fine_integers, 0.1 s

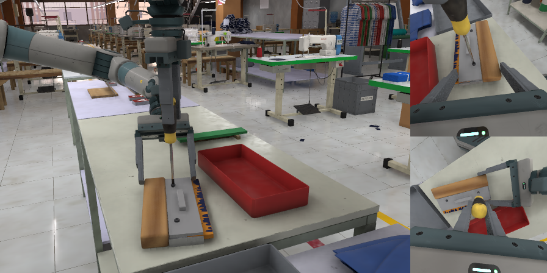R 561 -235 191, 0 -1 -100, 57 82 -1, 31. L 551 -202 36, -15 -75 -64, -98 20 -1, 111. Base. Camera 384 -969 389, 31 90 -31, 94 -33 -2
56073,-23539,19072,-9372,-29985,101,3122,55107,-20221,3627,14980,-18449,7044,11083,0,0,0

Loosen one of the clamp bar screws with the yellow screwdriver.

56195,-23328,18760,1039,-31410,79,0,55127,-20236,3596,14968,-18440,7033,10669,-1,-4,0
